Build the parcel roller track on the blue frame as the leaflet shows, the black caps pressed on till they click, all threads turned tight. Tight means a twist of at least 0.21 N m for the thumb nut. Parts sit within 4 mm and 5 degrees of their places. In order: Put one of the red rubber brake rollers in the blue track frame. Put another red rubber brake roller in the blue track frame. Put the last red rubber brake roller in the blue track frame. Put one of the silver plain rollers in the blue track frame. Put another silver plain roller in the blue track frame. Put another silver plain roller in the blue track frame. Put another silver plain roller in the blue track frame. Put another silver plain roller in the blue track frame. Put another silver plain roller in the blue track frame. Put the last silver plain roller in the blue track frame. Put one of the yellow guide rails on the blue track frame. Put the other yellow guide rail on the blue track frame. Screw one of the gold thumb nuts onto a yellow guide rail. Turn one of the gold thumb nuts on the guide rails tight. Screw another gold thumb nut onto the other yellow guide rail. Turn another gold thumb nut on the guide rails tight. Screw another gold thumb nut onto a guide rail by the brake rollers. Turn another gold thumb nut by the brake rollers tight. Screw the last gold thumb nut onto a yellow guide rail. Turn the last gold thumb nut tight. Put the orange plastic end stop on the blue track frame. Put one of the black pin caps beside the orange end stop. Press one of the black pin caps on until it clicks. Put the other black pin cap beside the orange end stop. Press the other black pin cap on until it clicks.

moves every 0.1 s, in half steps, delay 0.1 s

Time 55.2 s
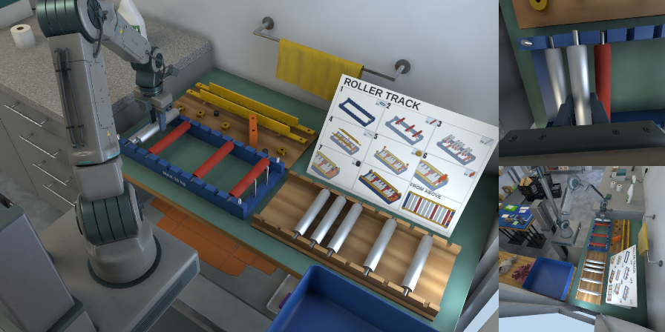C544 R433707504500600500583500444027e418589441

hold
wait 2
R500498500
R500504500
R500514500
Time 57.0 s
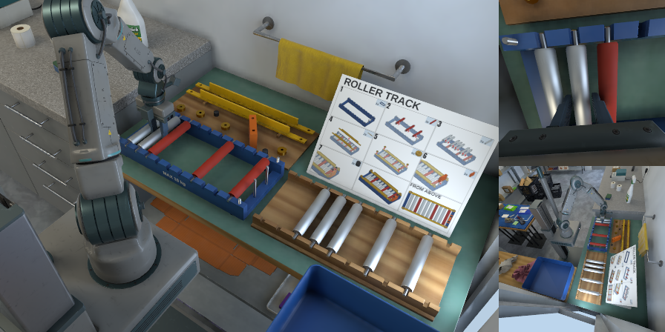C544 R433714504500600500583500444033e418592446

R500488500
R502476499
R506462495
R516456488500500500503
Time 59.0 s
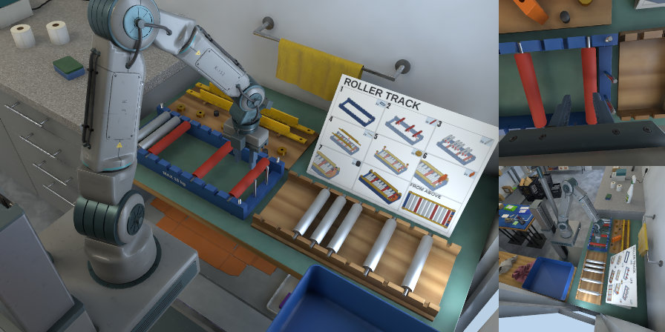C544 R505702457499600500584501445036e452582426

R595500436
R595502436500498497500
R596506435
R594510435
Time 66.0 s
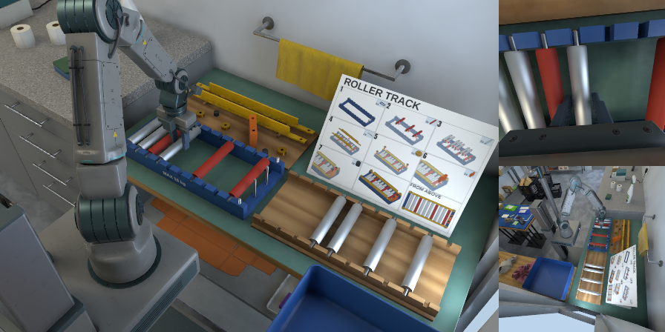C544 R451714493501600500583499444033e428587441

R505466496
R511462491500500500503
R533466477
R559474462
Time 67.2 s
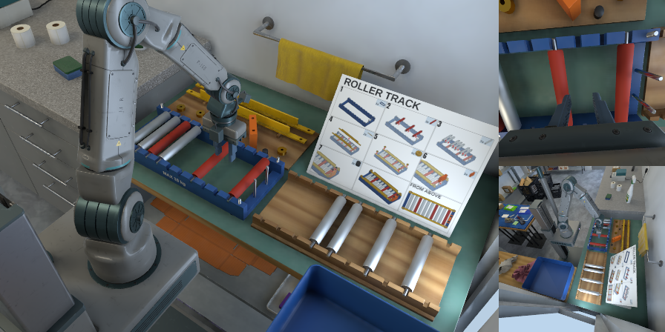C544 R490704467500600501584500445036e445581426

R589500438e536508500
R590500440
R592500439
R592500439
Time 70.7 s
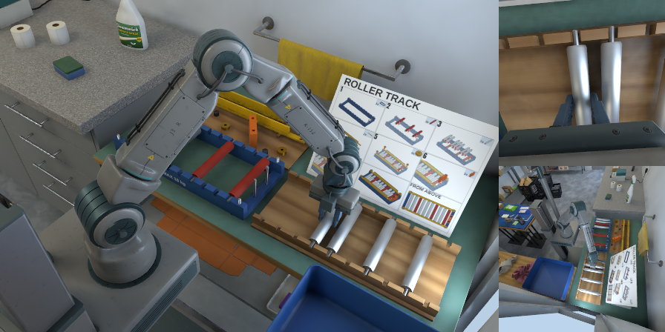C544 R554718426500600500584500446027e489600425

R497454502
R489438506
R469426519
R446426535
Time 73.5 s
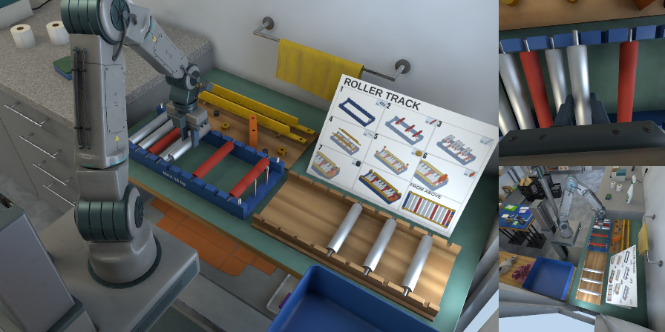C544 R459707487500600500583500444027e434583433

hold
hold
R500510500
R500520500498500501500
R502528499
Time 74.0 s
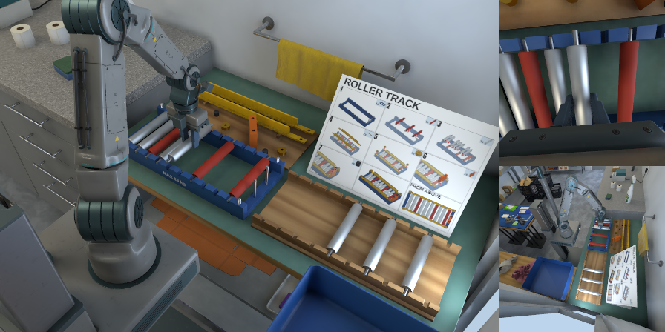C544 R459709487500600500583500444027e434584435

R502528499
R499522498
R499518498500500500510
R500510500500502500506
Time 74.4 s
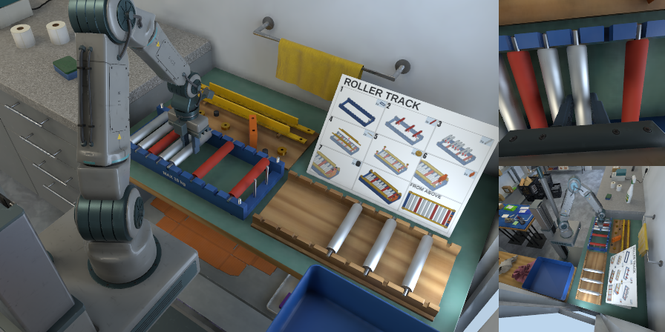C544 R459714487500600500583500444037e435586438

hold
R500500500500500500500
hold
hold
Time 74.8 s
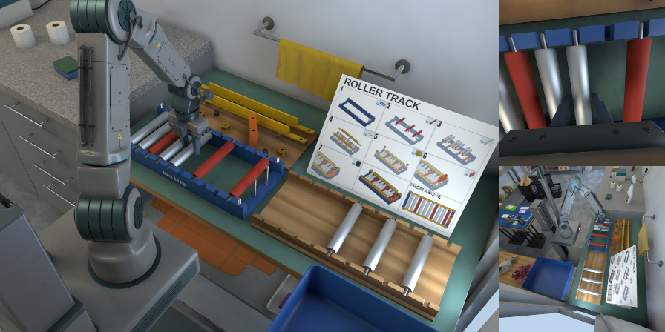C544 R459714487500600500583500444033e435586439

R500490500
R502478499
R505466496
R514462492500500500503
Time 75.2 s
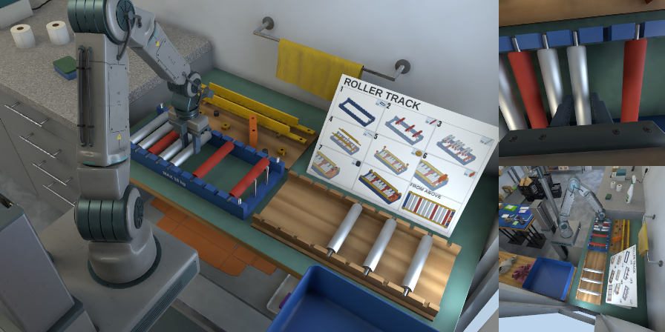C544 R460710486500600500583500444033e435585436

R536466477e504484469
R561474461e514486469
R578482447
R587488440
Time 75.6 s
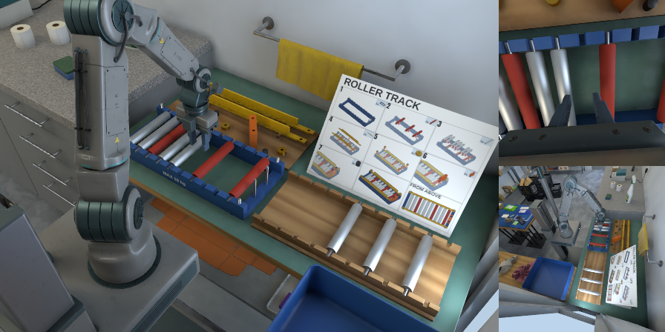C544 R469705481500600500583500444036e436582431

R590494440500498500500
R592498439
R592500439
R592498439
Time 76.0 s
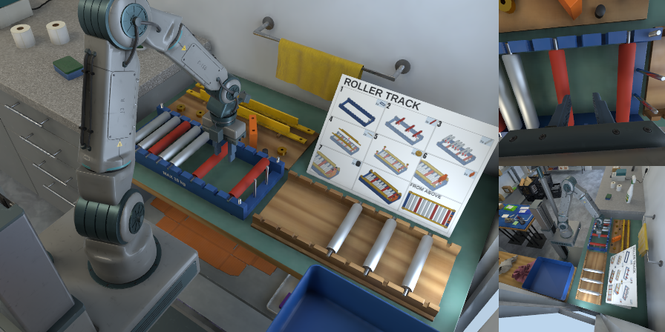C544 R490704467499600500583501445036e446581426

R592500439
R592500439
R592500439
R592500439500498497500
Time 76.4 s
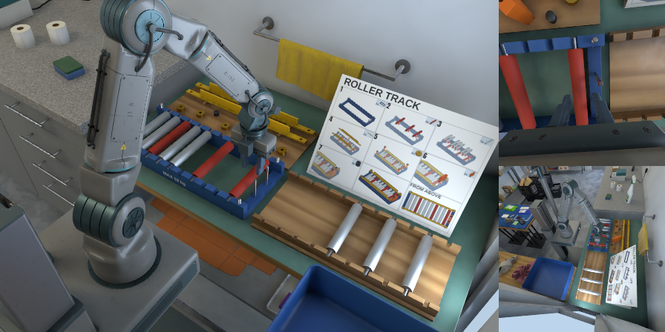C544 R507704456499600500583501445036e453582425

R592500439
R590500440e548516500
R590500440500500500500e552520502
R592500439
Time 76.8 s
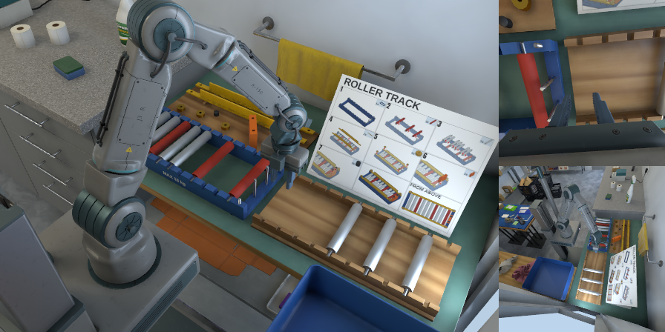C544 R526704444500600500584500446036e463585424

R592500439
R592502439
R590504440
R590506440
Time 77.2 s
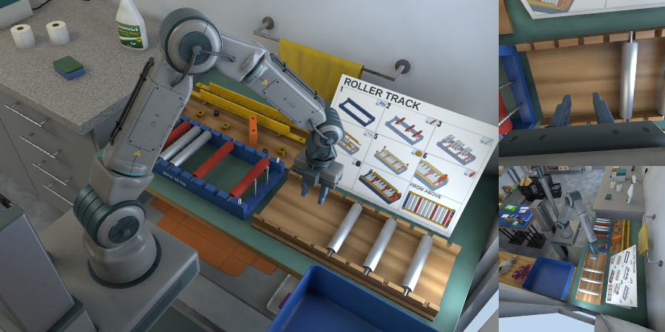C544 R548704430500600500584500446036e479592423

R583510443500498500500
R572516452
R548520468
R526518482
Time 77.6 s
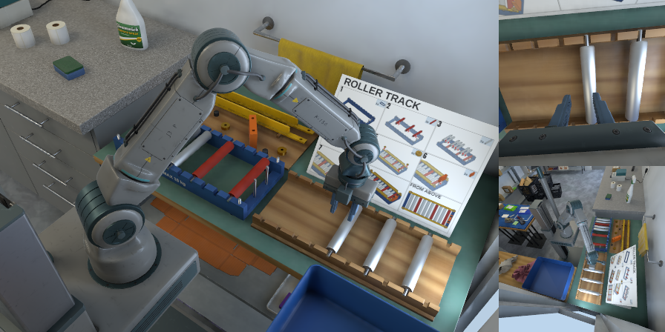C544 R563707420499600500584501446036e491599420

R511510494
R502504499
hold
hold
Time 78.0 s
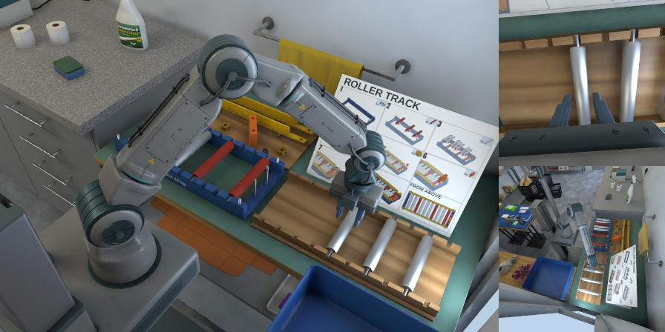C544 R564708419500600500584501446036e492600420

R500500500
hold
R500506500
R500514500
R500528500499500498500
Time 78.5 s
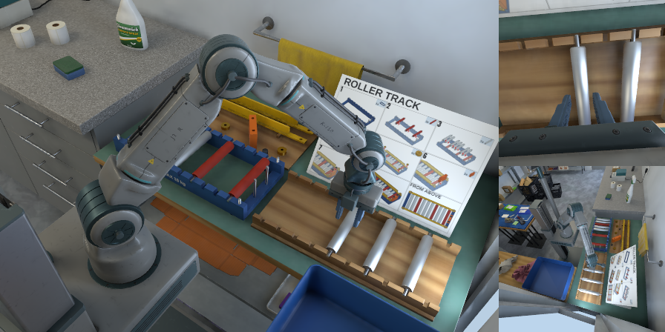C544 R564710419500600500584500446036e492601420

R500540500
R498542501
R500532500
R500516500
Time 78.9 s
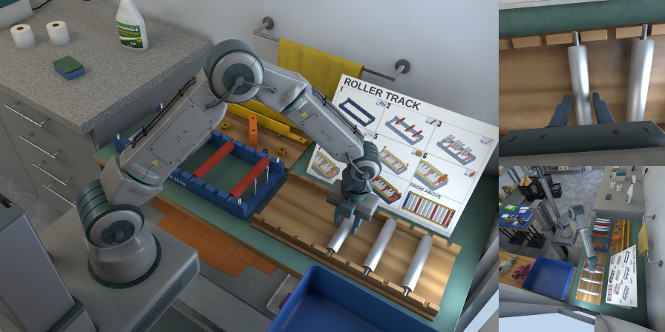C544 R564717419500600500584500446036e495604421

R500506500
hold
R500500500500500500464
hold
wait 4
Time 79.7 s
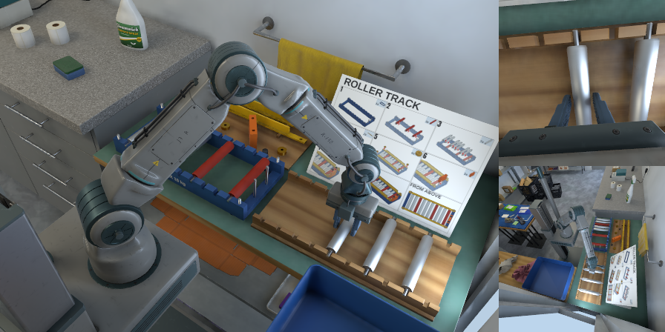C544 R564718419500600500584500446036e496604421

hold
hold
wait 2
R500488500e494498505
R500474500e487490503
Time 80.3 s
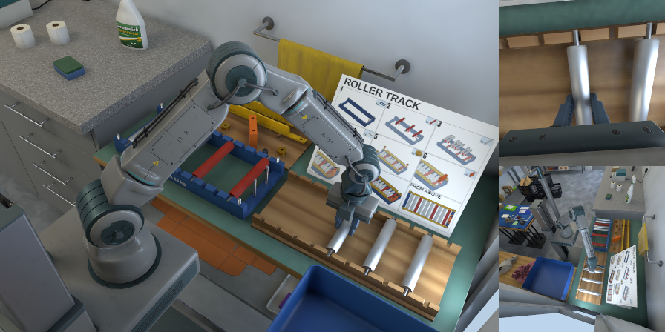C544 R564718419500600500584500446027e495604421

R497454502e479478499
R489438506e468468497
R469426522
R445424537
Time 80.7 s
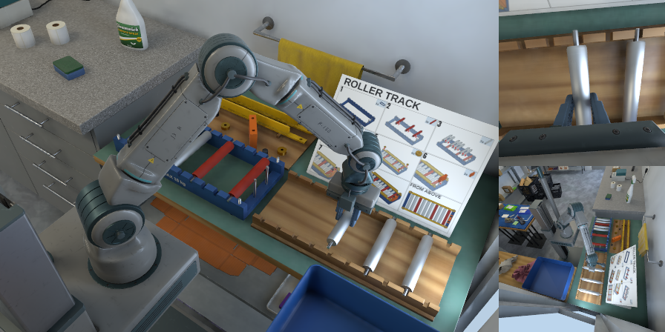C544 R561706421501600500584500446027e488598421

R425438551500502500500
R413458558
R407476562
R405486564
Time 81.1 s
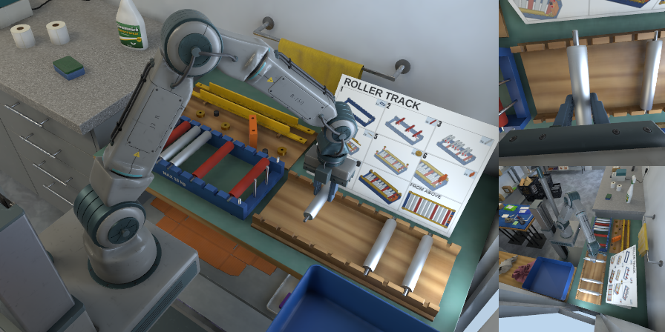C544 R544696432501600500584499446027e472588421

R402494563
R405498564
R404498565
R405498564
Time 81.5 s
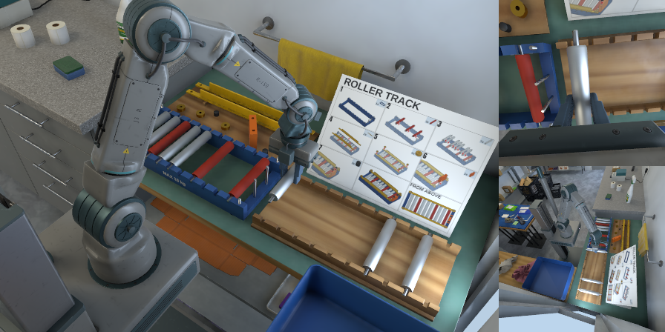C544 R524696445501600500584499446027e459582421

R402498563501502502500
R405500564
R405500564
R404500565
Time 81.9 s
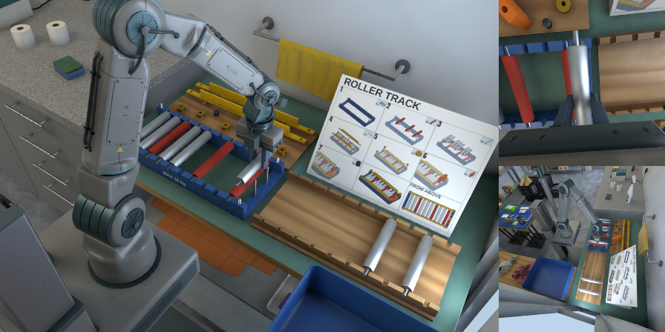C544 R503696458500600500583500445027e450579420

R404500565
R405504564
R405510564e465502520
R408518561
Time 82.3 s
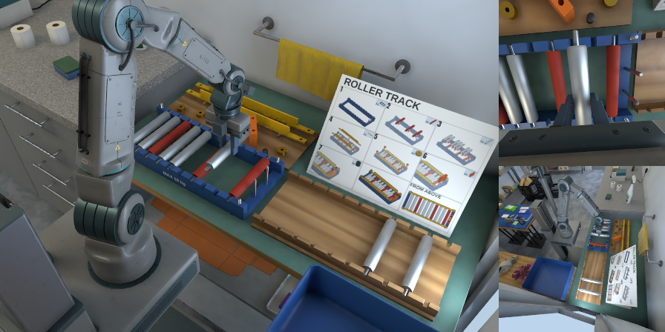C544 R483697471500600500583500445027e442579421

R416530555
R432542546
R458540528
R481532512
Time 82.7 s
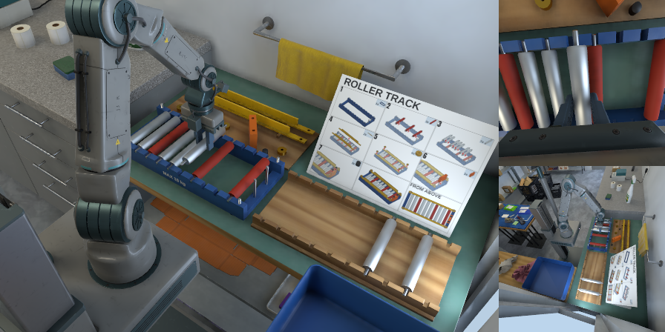C544 R469705481500600500583500445027e438581429

R495516504
R500504500500502500500
R500500500
hold
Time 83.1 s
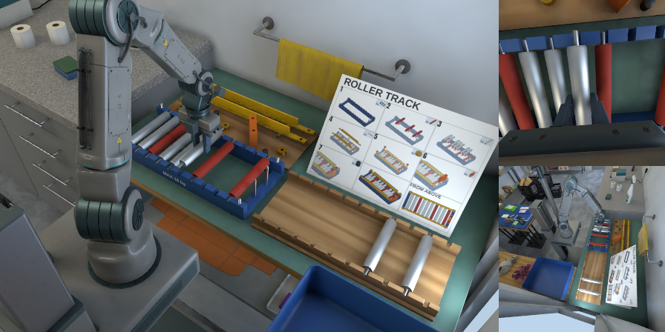C544 R468707481500600500583500444027e438582431

hold
R500508500
R500520500
R500528500
R500526500
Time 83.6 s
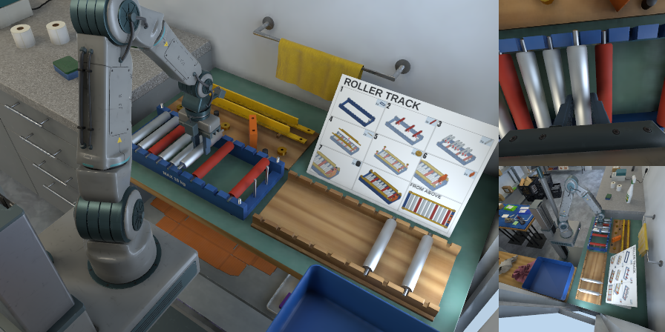C544 R468710481500600500583500444027e439584434

R500522497501500502500
R500518497501500502510
R500510500500500500506
hold
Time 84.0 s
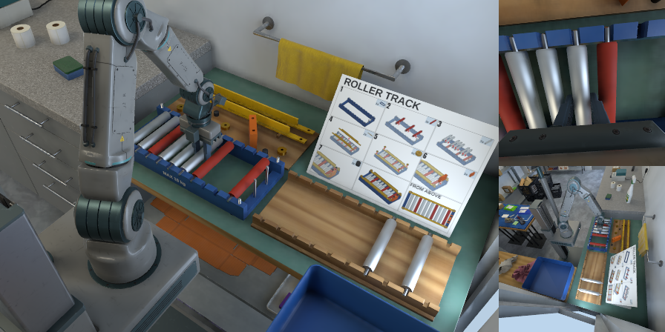C544 R468714481500600500583500444037e440585437

hold
hold
hold
R500498500
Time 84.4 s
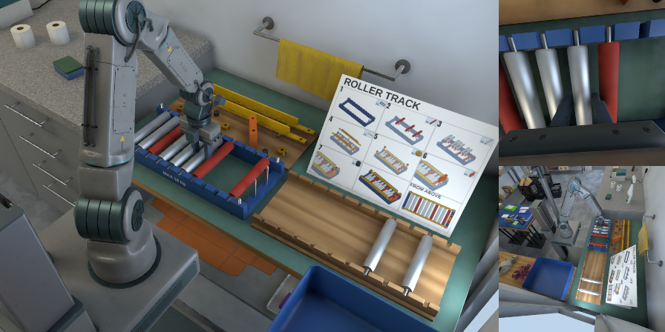C544 R468714481500600500583500444033e440585437

R500488500
R502478499
R505468496
R515462491500500500503
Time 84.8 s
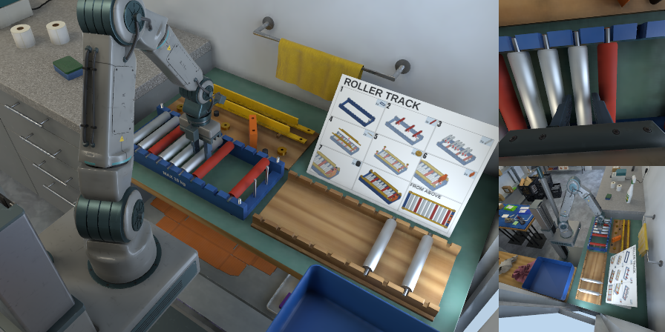C544 R468711481500600500583500444033e439584434

R539466475
R562474459
R579484446
R587488440500498500500
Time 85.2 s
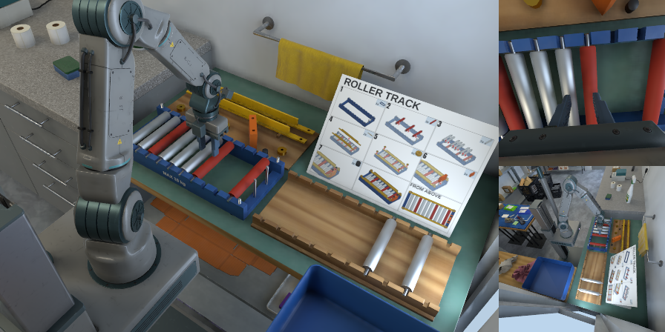C544 R478705475500600500583500444036e443581427

R592494439
R593496440
R592498439
R593500438
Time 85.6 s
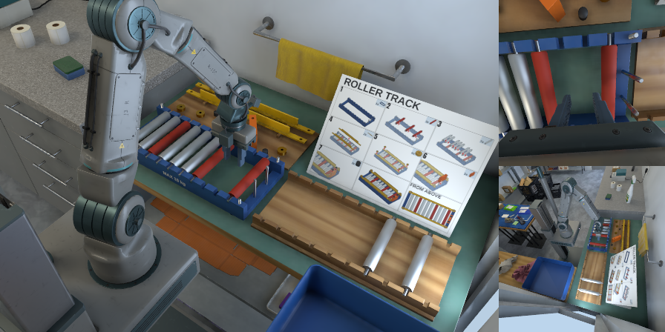C544 R497704463500600500583501445036e451581424

R593500438
R592500439e544514501
R592500439
R592500439
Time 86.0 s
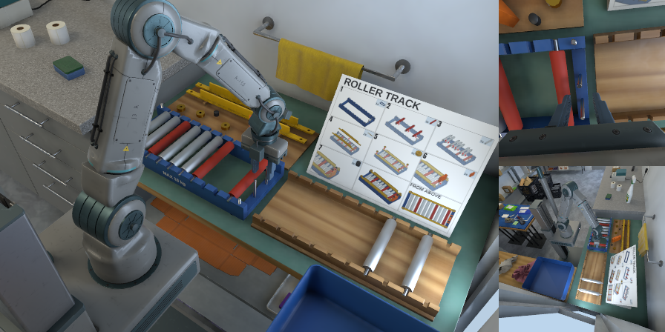C544 R516704450500600500583501445036e461584424

R593500438
R592500439
R592500439500498500500
R592500439
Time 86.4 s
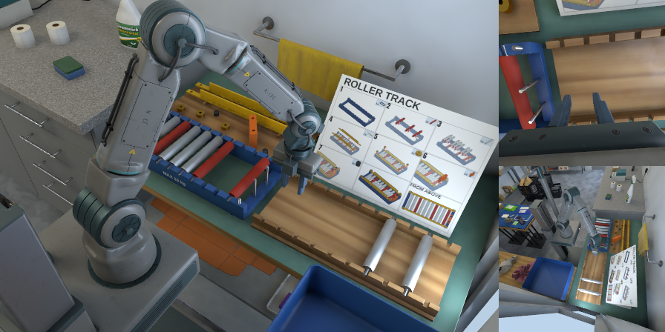C544 R533704439500600500584501445036e470587423

R592500439
R592500439
R592500439
R593502440
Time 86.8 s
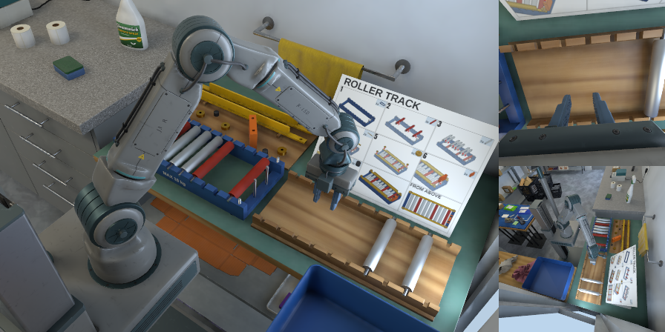C544 R555704425499600501584501446036e486595419

R593504440e562546485
R592506439
R583512443
R573516451499498498500
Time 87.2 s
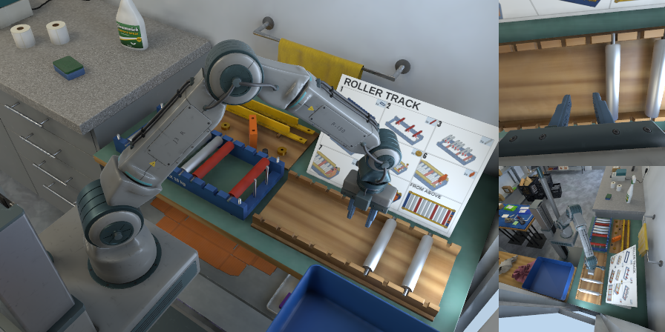C544 R575704413499600500584501446036e499605415

R549518469
R528518484
R509512493
hold
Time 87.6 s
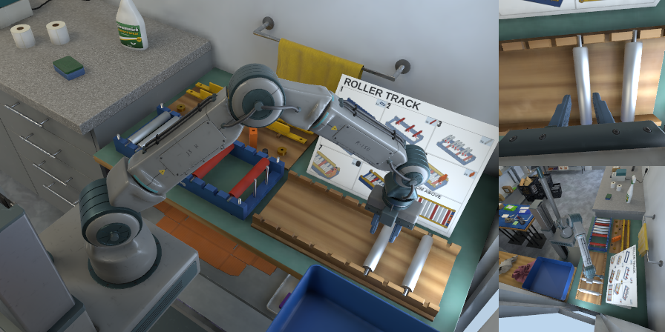C544 R584708407500600500585500447036e505611413

R500500500
hold
R500500500
R500508500502500499500
R500520500
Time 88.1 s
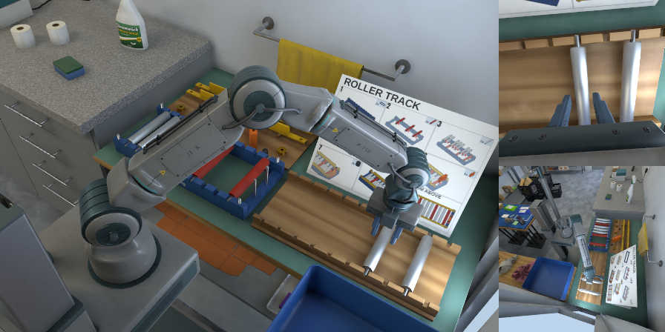C544 R584709407500600500585500447036e505611412

R500534500
R500542500
R500536500
R498524501
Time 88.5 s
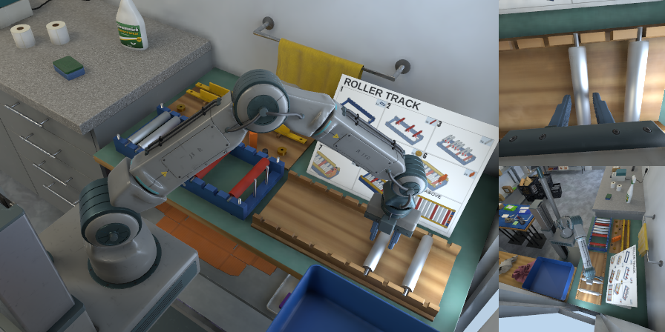C544 R584716407500600501585500447036e508615412

R500510503
R500504500
hold
R500500500500502500464
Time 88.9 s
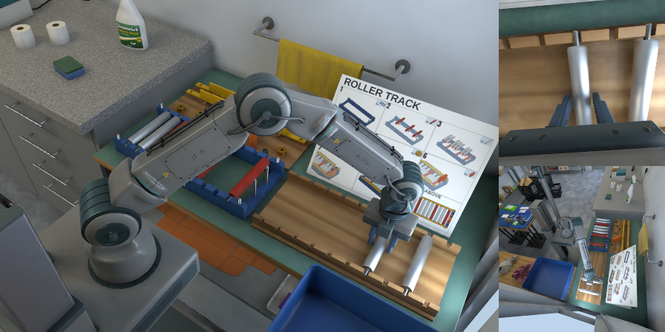C544 R584718407500600501585500447036e508615412

hold
R498500501500500500500
hold
hold
R500500500
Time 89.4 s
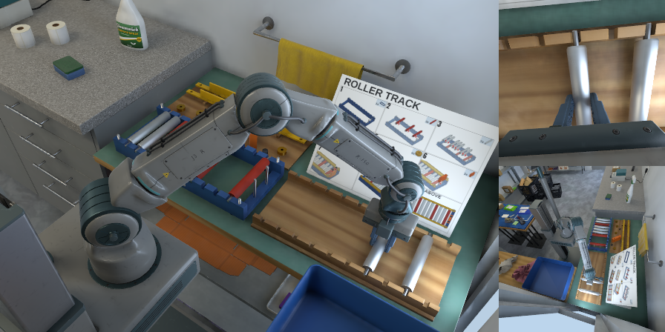C544 R584718407500600501584500446027e508615413

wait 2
R500490500
R500478500
R498458501
R494444505
R475428517
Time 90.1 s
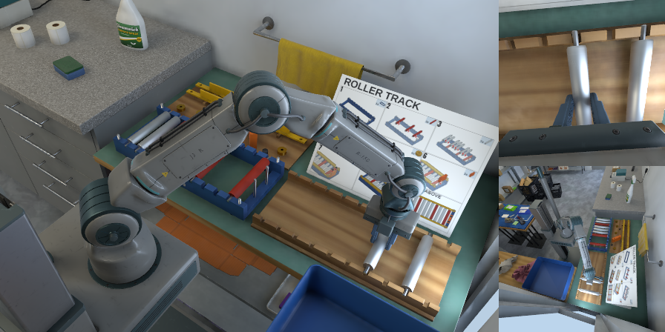C544 R584712407501600501584500446027e506612412

R454424528
R432434543
R421454551e428442528
R413472558e428448528
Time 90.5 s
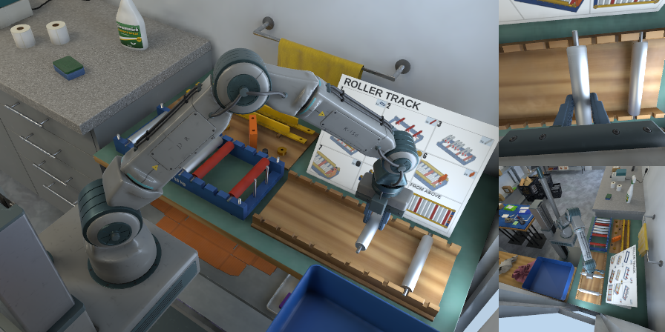C544 R573699414501600501584500446027e492599416

R410482560498502501500
R410490560
R410496560
R410498560
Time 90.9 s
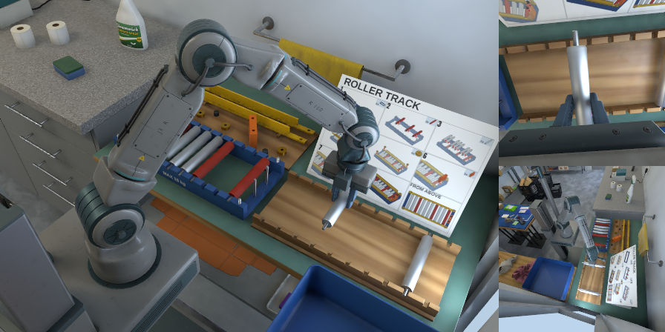C544 R554696426501600500584499445027e478590419

R409498558
R408498561
R408498561
R410498560
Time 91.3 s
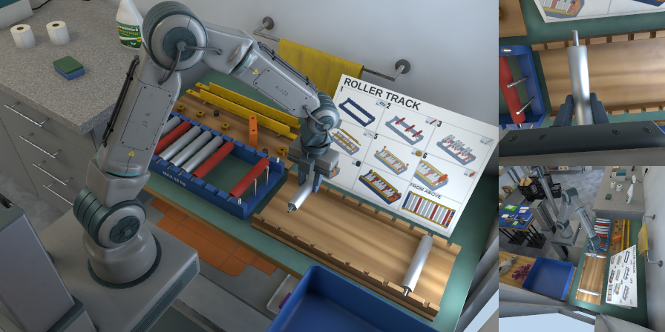C544 R535696438501600500584500445027e465584420

R410500560501502502500
R410500560
R410500560
R410502560
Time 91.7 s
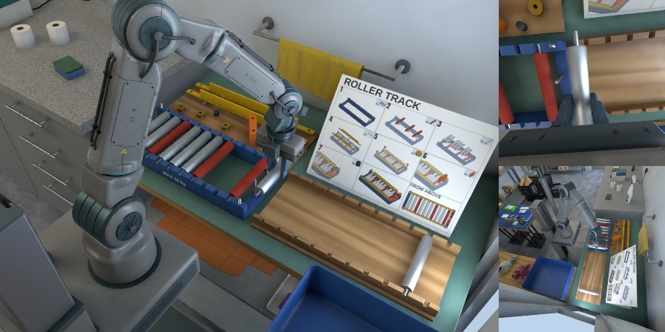C544 R518696449500600500583500445027e457581419

R410506560
R410512560
R413518558
R424530549
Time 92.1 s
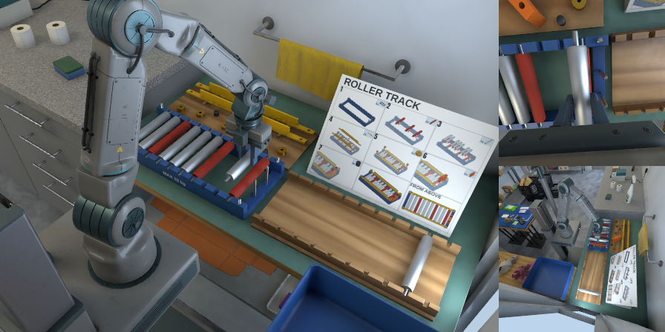C544 R497698462500600500583500444027e448579420

R439540539500502500500
R463538524
R483530511
R497516502
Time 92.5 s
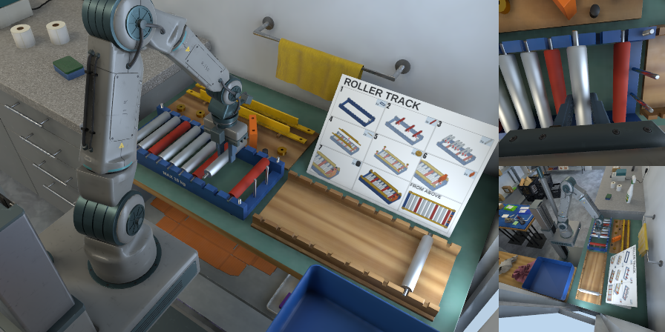C544 R486705469500600500583500444027e447581426

hold
hold
hold
R500508500
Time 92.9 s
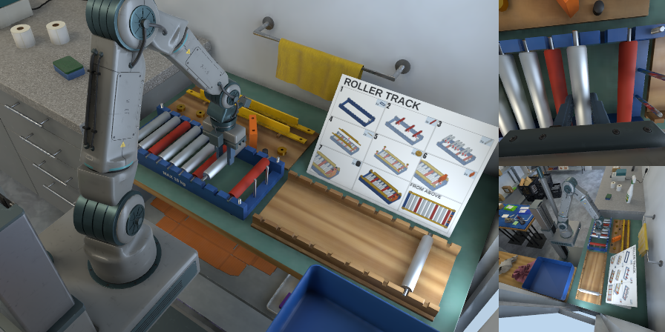C544 R486707469500600500583500444027e447581427

R500520500
R500526500
R500526500
R499522498e505510519
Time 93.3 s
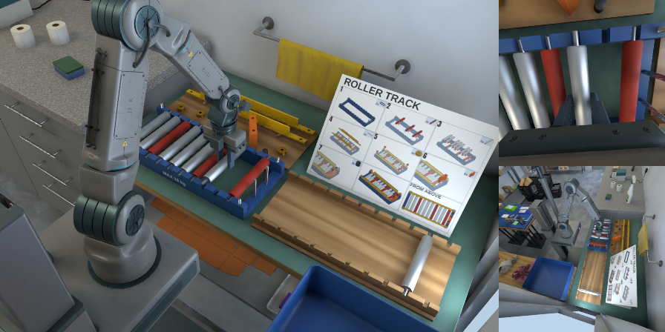C544 R486712469500600500583500444027e449583430

R500518500500498500510e502508516
R500510500500498500506e502504509
Re501502502
hold
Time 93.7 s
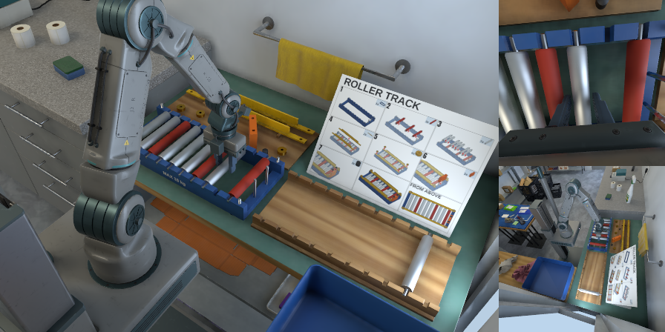C544 R486714469500600500583500444033e449584432

hold
hold
hold
R500490500
R502478499
